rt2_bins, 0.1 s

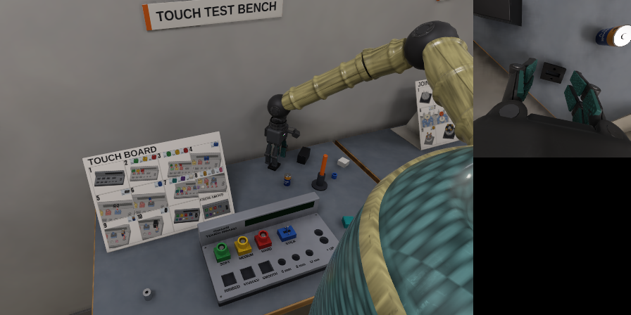R 835 -327 51, -1 0 -100, -46 89 0, 63. Base. Camera 48 269 799, 70 -37 -61, -48 -88 -1

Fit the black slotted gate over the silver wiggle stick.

0 128 128 127 128 128 128 111 128 128 128
